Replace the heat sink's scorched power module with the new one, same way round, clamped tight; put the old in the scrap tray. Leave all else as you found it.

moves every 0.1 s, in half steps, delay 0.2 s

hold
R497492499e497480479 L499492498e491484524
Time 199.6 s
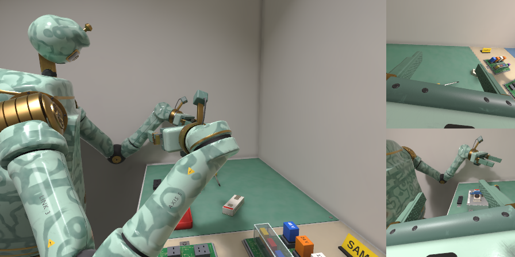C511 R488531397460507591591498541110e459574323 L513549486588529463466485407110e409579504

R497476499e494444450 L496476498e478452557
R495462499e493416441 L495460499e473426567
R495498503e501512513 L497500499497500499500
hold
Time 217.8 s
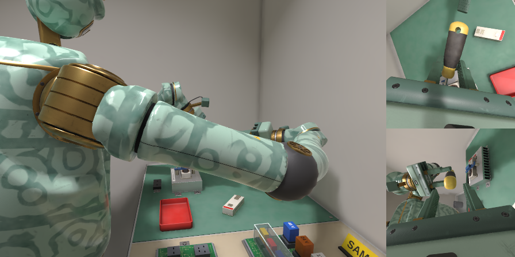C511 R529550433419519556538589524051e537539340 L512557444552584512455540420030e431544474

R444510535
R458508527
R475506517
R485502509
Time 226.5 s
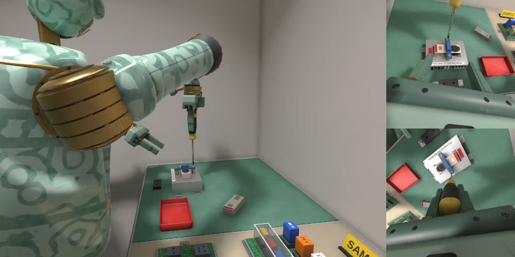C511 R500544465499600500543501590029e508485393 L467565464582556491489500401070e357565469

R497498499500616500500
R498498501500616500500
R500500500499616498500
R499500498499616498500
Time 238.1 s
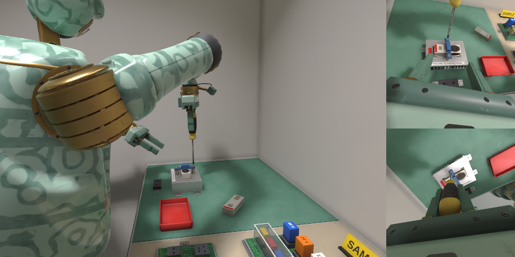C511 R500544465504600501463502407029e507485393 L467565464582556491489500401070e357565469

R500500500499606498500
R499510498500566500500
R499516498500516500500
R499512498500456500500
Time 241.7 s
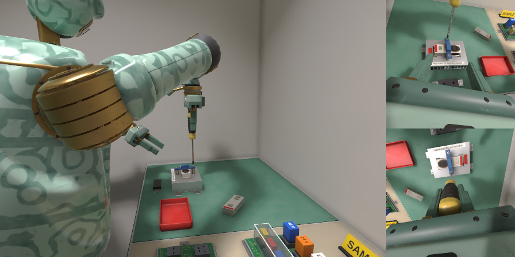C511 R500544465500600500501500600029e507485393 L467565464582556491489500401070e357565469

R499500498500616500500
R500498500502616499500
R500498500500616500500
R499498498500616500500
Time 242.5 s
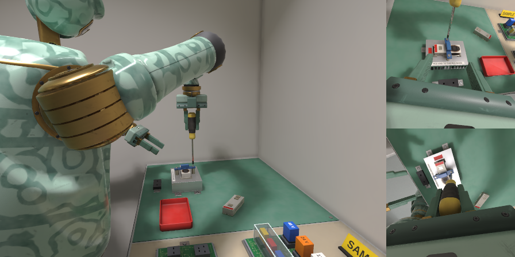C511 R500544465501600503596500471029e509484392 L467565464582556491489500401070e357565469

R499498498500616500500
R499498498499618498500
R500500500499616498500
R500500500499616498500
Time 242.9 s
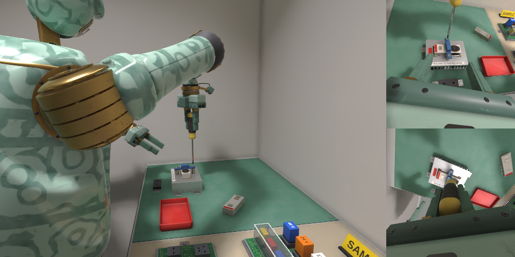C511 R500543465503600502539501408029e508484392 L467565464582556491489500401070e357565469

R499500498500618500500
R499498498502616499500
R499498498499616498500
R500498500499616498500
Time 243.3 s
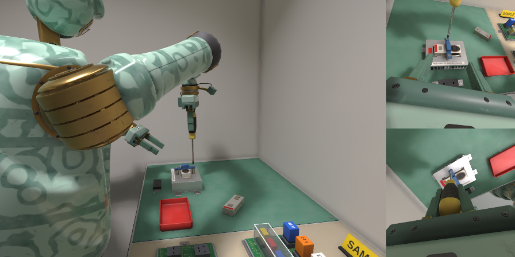C511 R500544465504600501464502407029e507484393 L467565464582556491489500401070e357565469

R500502500500608500500
R499508498500568500500
R499514498500516500500
R499512498500454500500
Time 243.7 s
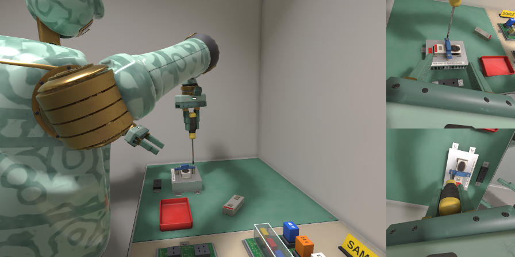C511 R500544465503600499408503461029e506485394 L467565464582556491489500401070e357565469

R499504498501408502500
R500504500501388502500
R500504500500384500500
R500504500500382500500
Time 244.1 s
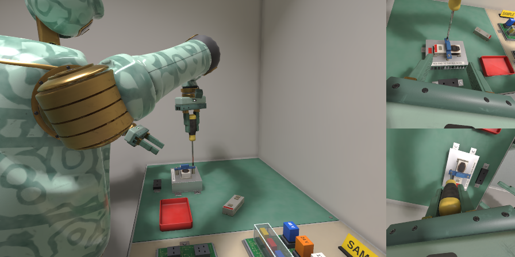C511 R500545465504600500439502421029e507485394 L467565464582556491489500401070e357565469

R500504500500384500500
R502504499501382502500
R502504499501382502500
R500504500500382500500
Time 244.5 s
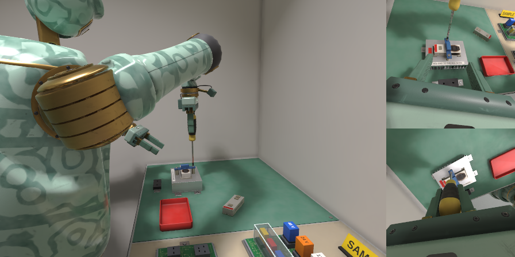C511 R500545465503600502521501402029e508485393 L467565464582556491489500401070e357565469

R500504500500382500500
R500504500500382500500
R501504497501384502500
R501504497501384502500
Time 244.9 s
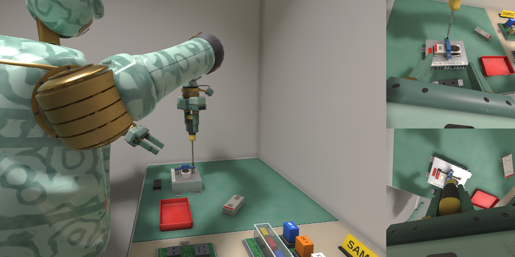C511 R500545465502600503588500453029e509485392 L467565464582556491489500401070e357565469

R500504500500382500500
R500504500500382500500
R500504500500382500500
R502504499501382502500
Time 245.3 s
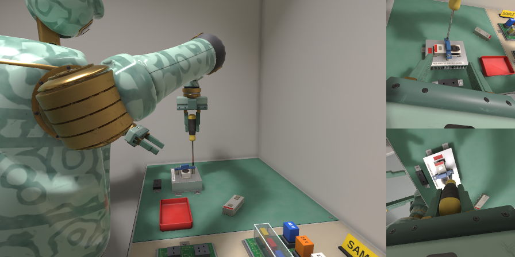C511 R500545465500600502593500537029e509485392 L467565464582556491489500401070e357565469

R502504499501382502500
R500504500500382500500
R500504500502384499500
R500504500501384502500
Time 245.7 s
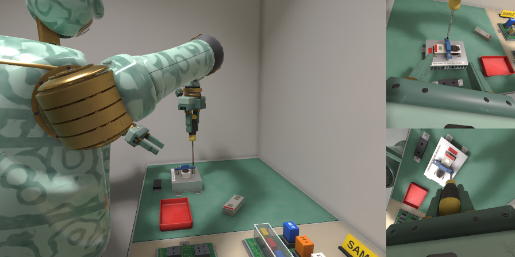C511 R500545465499600500531500595029e508486393 L467565464582556491489500401070e357565469

R502502499501390502500
R500494500500430500500
R500486500502482499500
R500486500502544499500
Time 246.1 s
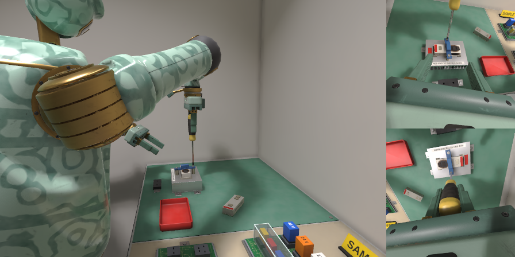C511 R500545465499600499464501593029e507486394 L467565464582556491489500401070e357565469

R499492498500590500500
R499498498500610500500
R499498498499614498500
R499498498499616498500
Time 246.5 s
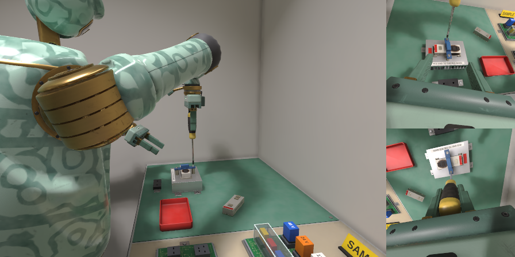C511 R500543465499600500504500600029e507485393 L467565464582556491489500401070e357565469

R500498500500616500500
R500498500500614500500
R499498498500616500500
R499498498501616497500
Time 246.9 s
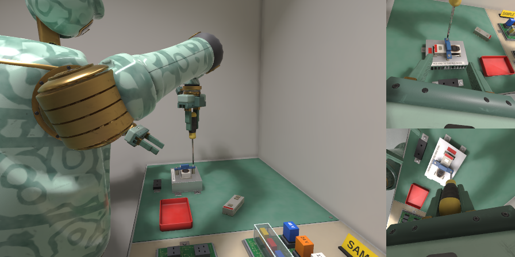C511 R500543465499600502585500553029e508484392 L467565464582556491489500401070e357565469

R499498498499616498500
R500500500500614500500
R500500500500616500500
R499498498499616498500
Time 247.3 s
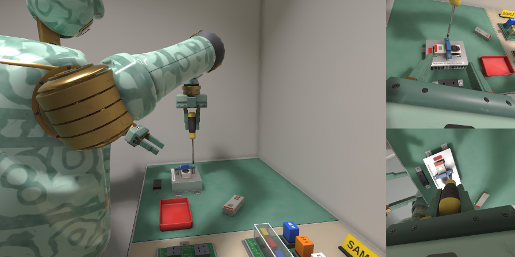C511 R500543465501600503598500480029e509484392 L467565464582556491489500401070e357565469

R499498498499614498500
R500498500499614498500
R500500500500616500500
R499500498500616500500
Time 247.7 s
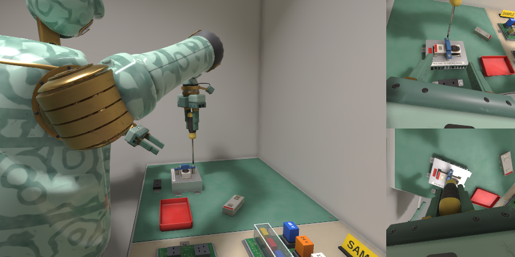C511 R500543465503600503548501412029e508484393 L467565464582556491489500401070e357565469

R499498498499616498500
R499498498499614498500
R499498498499616498500
R499500498500616500500
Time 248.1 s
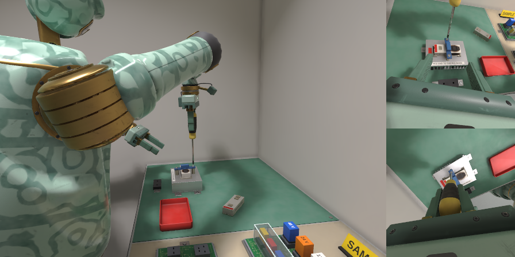C511 R500543465504600500463502407029e506484394 L467565464582556491489500401070e357565469

R500500500502606499500
R500498500500566500500
R499498498500524500500
hold
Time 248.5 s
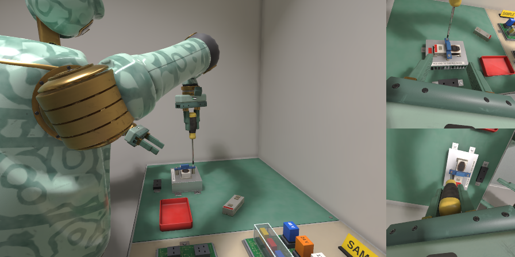C511 R500543465503600499407503464029e506485394 L467565464582556491489500401070e357565469

hold
R499508498500496500500
R499516498500486500500
R499512498500448500500
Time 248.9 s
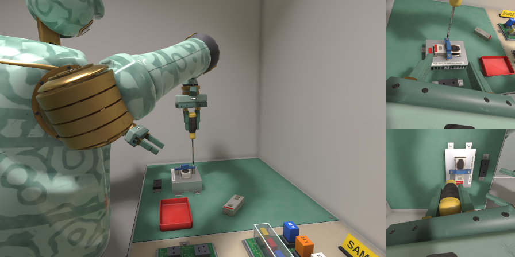C511 R500544465503600499407503464029e506485394 L467565464582556491489500401070e357565469

R500504500500408500500
R500504500499390498500
R500504500499384498500
R500504500500384500500
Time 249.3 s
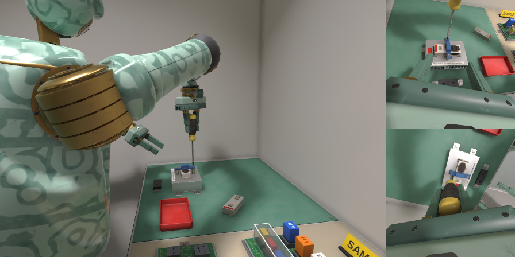C511 R500545465504600500433503426029e506485394 L467565464582556491489500401070e357565469

R502504499500384500500
R502504499500384500500
R502504499500384500500
R500504500500384500500
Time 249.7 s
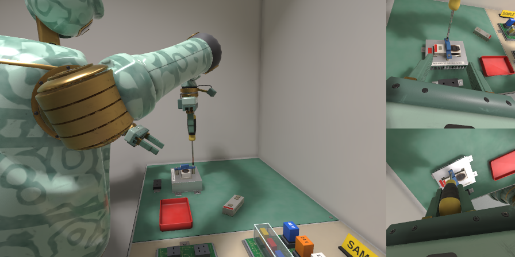C511 R499545465504600502512502401029e508484393 L467565464582556491489500401070e357565469

R500504500500384500500
R500504500502384499500
R502504499503384501500
R503504501501384502500
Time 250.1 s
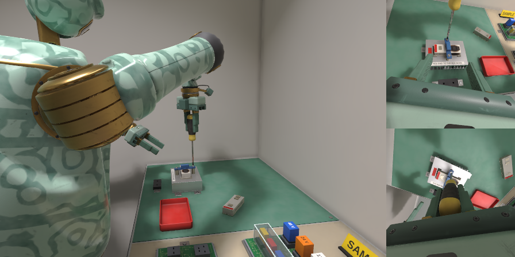C511 R499545465502600504589500454029e509484392 L467565464582556491489500401070e357565469

R501504502500384500500
R500504500502384499500
R500504500503384501500
R501504502501384502500
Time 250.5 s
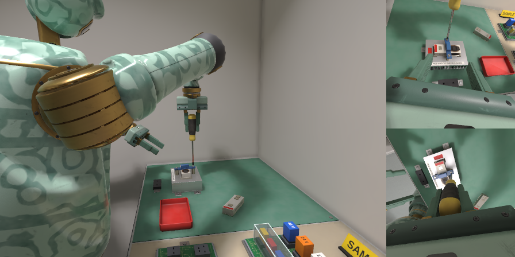C511 R499545465500600503596499528029e509485392 L467565464582556491489500401070e357565469

R501504502501384502500
R500504500501384502500
R500504500503386501500
R498504501501384502500
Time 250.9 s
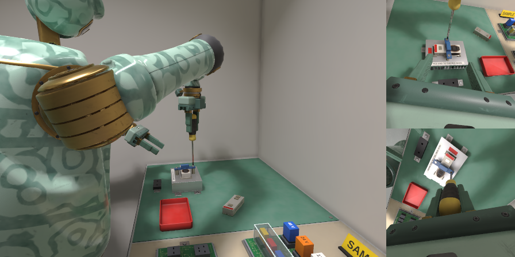C511 R500545465498600501541500591029e508486393 L467565464582556491489500401070e357565469

R498502501501392502500
R498494501501432502500
R500486500501482502500
R500486500500544500500
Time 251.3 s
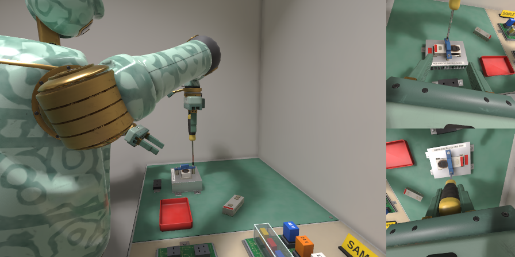C511 R500545465499600499464501593029e506486394 L467565464582556491489500401070e357565469

R499492498500592500500
R499496498500612500500
R500498500499614498500
R500498500499614498500
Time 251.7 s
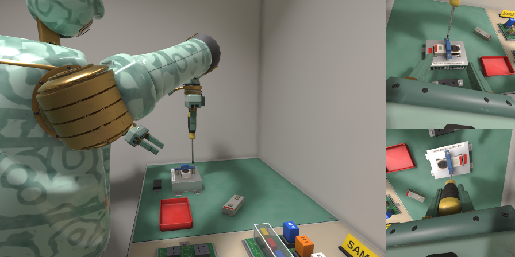C511 R500543465498600500515500599029e508485393 L467565464582556491489500401070e357565469

R499498498501614497500
R499498498502616499500
R499500498500616500500
R500500500500616500500
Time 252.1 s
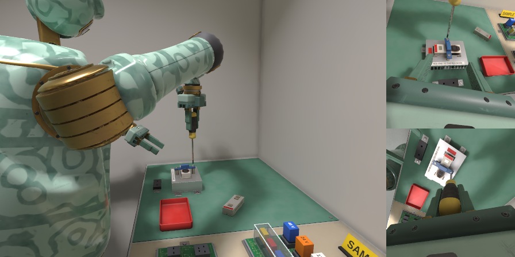C511 R500543465499600503585499553029e509484392 L467565464582556491489500401070e357565469

R500498500499616498500
R499498498499616498500
R499498498500614500500
R500498500500614500500
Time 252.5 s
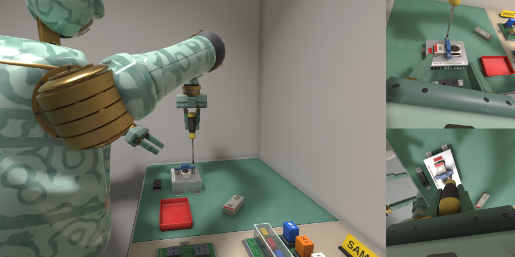C511 R500543465502600504598499479029e509483392 L467565464582556491489500401070e357565469

R500500500499616498500
R499500498499616498500
R499498498499616498500
R499498498500616500500
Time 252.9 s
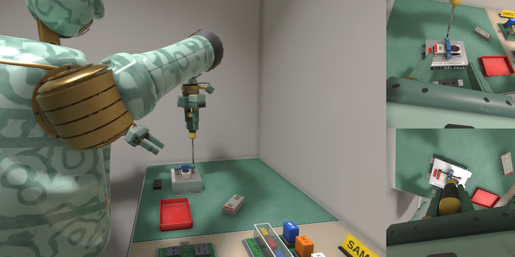C511 R500543465504600503538501407029e507483393 L467565464582556491489499401070e357565469

R499500498500616500500
R500500500499614498500
R500498500499614498500
R497498499500614500500
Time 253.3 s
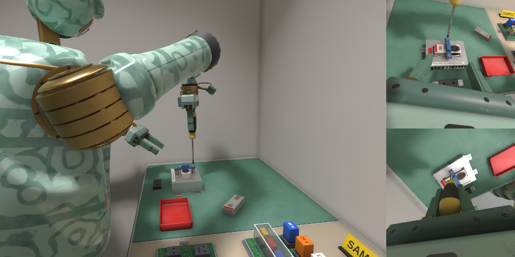C511 R500543465505600500463502407029e506484394 L467565464582556491489500401070e357565469

R499500498500608500500
R499508498500568500500
R499516498500516500500
R499512498500458500500
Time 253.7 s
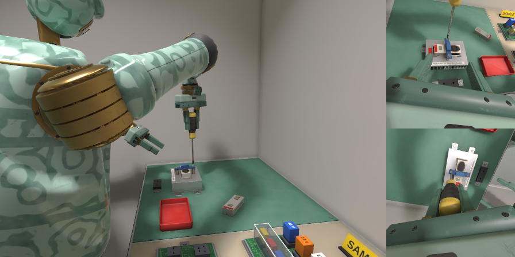C511 R500544465503600498407502464029e505485395 L467565464582556491489500401070e357565469

R499504498500414500500
R500504500500394500500
R502504499500390500500
R502504499500390500500
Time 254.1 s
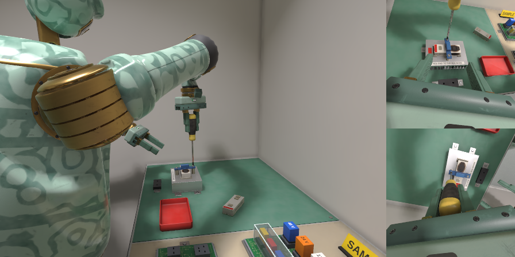C511 R499545465504600499429502430029e506485394 L467565464582556491489500401070e357565469

R502504499500388500500
R500504500500390500500
R500504500500390500500
R502504499502388499500
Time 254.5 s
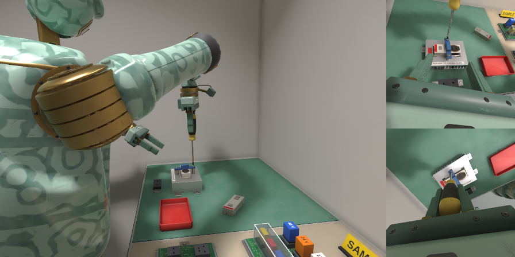C511 R499545465504600501502501400029e507484393 L467565464582556491489500401070e357565469

R502504499503388501500
R503504501501388502500
R501504502500390500500
R500504500502390499500
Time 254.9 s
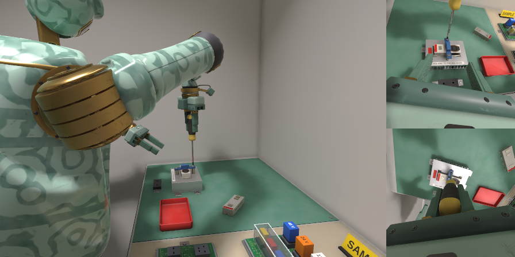C511 R500545465502600503575501433029e509484392 L467565464582556491489500401070e357565469

R500504500503388501500
R501504502501388502500
R501504502501390502500
R500504500503390501500
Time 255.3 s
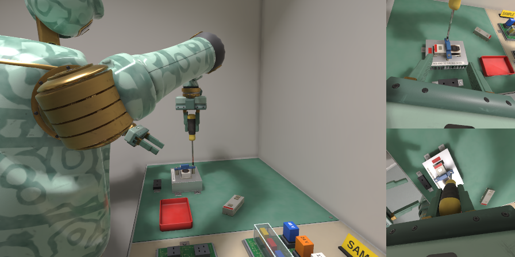C511 R500545465500600503598500519029e509485392 L467565464582556491489500401070e357565469

R500504500503388501500
R500504500501388502500
R498504501501388502500
R498504501501390502500
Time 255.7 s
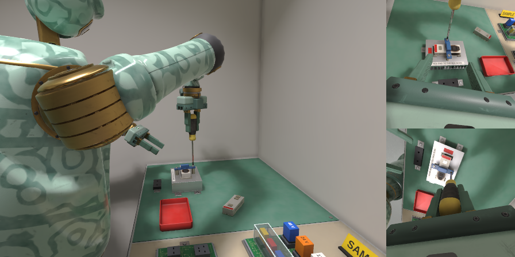C511 R500545465499600502561500579029e508485393 L467565464582556491489500401070e357565469

R500504500501390502500
R500504500501388502500
R500504500501388502500
R498504501501390502500
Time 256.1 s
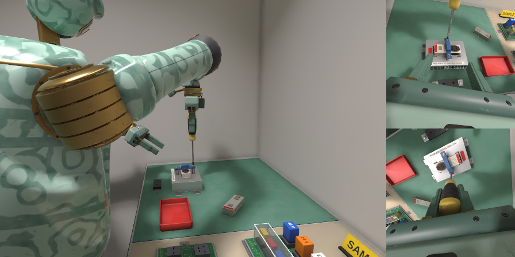C511 R500545465499600499474501597029e507486394 L467565464582556491489500401070e357565469

R497504499501398502500
R497504499500434500500
R499504498500474500500
hold
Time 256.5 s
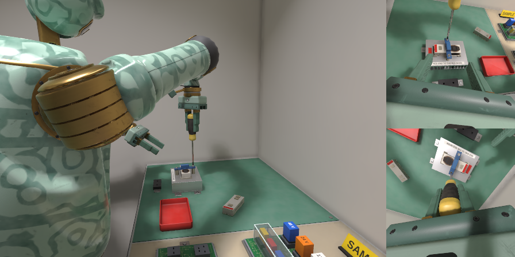C511 R500545465500600498421502562029e505486395 L467565464582556491489500401070e357565469

R500504500
hold
hold
R499494498
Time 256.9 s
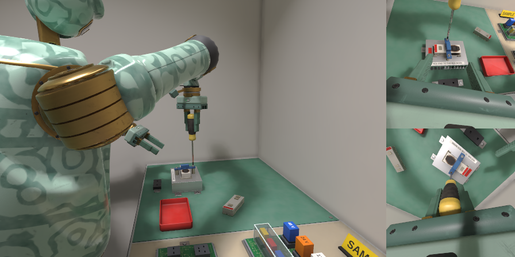C511 R500545465501600497418502558029e505486395 L467565464582556491489500401070e357565469

R499484498500506500500
R499482498500546500500
R499488498500590500500
R502492499500608500500
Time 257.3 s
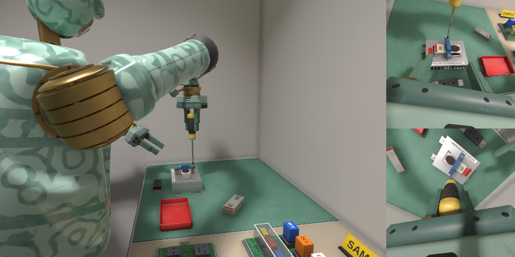C511 R500543465500600498422502563029e505484395 L467565464582556491489499401070e357565469

R500492500500610500500
R497492499500612500500
R493492497499612498500
R491494496499612498500
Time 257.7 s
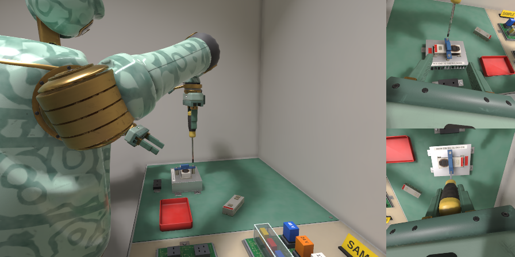C511 R499541465498600500502500600029e507484393 L467565464582556491489500401070e357565469

R487494498502612499500
R485496498502612499500
R482498497499612498500
R479498496499612498500
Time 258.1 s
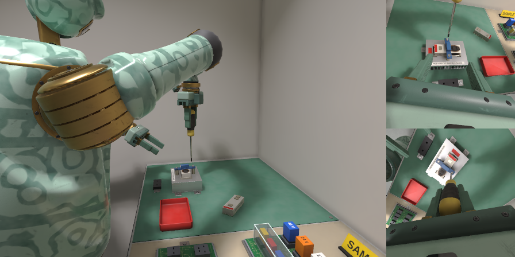C511 R497541465499600503576499565029e508482392 L467565464582556491489500401070e357565469

R476498495500612500500
R476498495500612500500
R476498495500614500500
R475498496500614500500
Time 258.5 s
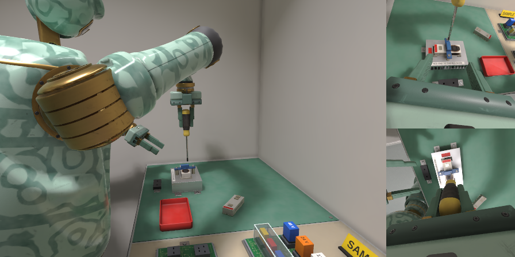C511 R493541464501600504600499498029e507481392 L467565464582556491489500401070e357565469

R475498496499612498500
R478498494499612498500
R481500495500612500500
R482502497500612500500
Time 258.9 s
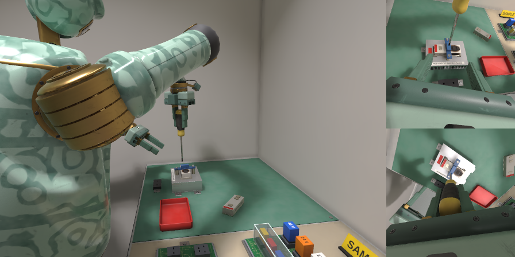C511 R487540464504600503556500417029e505480393 L467565464582556491489500401070e357565469

R485504498500612500500
R490506499499612498500
R493508497499612498500
R496508498500612500500
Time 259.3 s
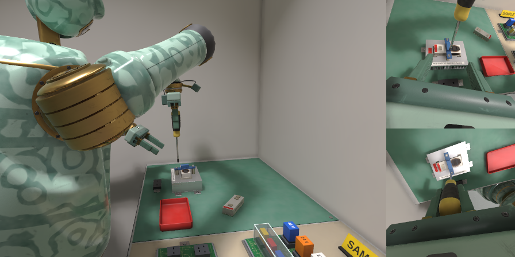C511 R484541463505600501485502401029e503480394 L467565464582556491489500401070e357565469

R499506498500612500500
R502506499500612500500
R500508500499604498500
R499514498500566500500
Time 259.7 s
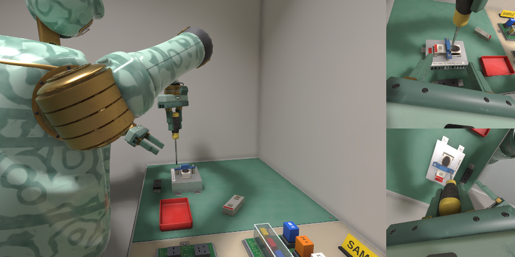C511 R484543463504600498416502445029e502481395 L467565464582556491489500401070e357565469

R499518498500516500500
R500512500500456500500
R499504498500408500500
R499502498500388500500
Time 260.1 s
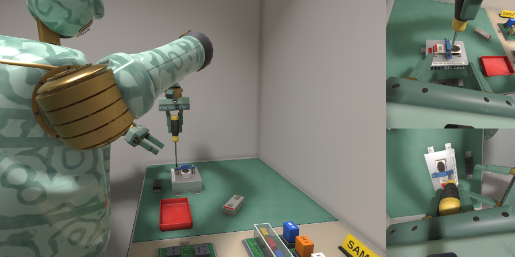C511 R484546463503600498405502468029e502483396 L467565464582556491489500401070e357565469

R502502499501384502500
R502502499501384502500
R500502500500382500500
R500502500502382499500
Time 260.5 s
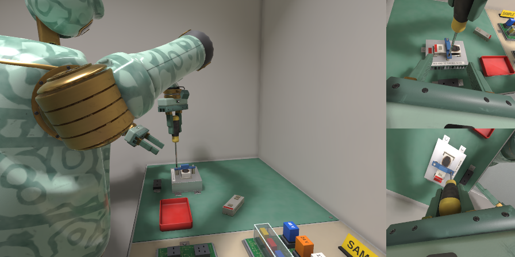C511 R484546463504600500451502413029e503482395 L467565464582556491489500401070e357565469

R500502500502384499500
R502502499502384499500
R500502500500382500500
R501502502500384500500
